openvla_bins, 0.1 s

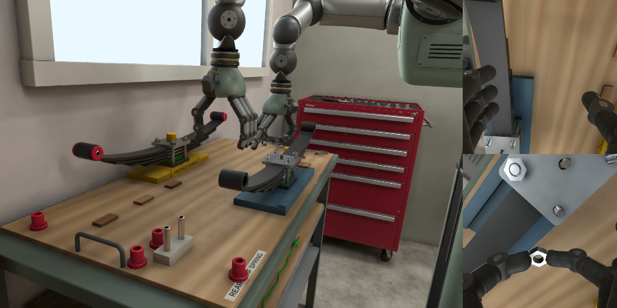R 133 -33 1000, -5 97 25, -92 6 -39, 13, tips 0 -17 128, 23 84 142, 0 13 130, -23 88 141. L -20 -38 732, -4 97 25, -91 -14 39, 93, tips 0 56 145, 23 -54 147, 0 -54 147, -23 -54 147. Base. Camera 343, 5 -96 -26

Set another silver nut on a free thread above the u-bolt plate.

126 131 118 128 128 128 0 128 128 128 128 128 128 128 128 128 128 128 128 128 128 128 128 128 128 189 128 128 128 128 128 128 128 128 128 128 128 128 128 128 128
